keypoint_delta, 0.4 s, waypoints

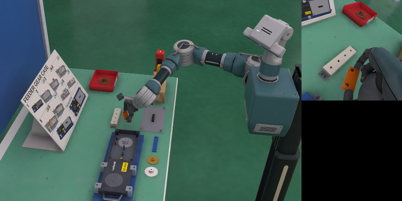R -82 1172 1413, -26 96 -6, -22 0 97, 26, tips 16 19 107, 16 75 107, 6 45 63, -10 43 56, -22 42 51. Base. Camera 1236, 2 60 80, 100 -3 0

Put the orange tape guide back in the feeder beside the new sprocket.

R480499397487501532510500503t500508499i501493498m500500500r500500500l500500500 B500500500
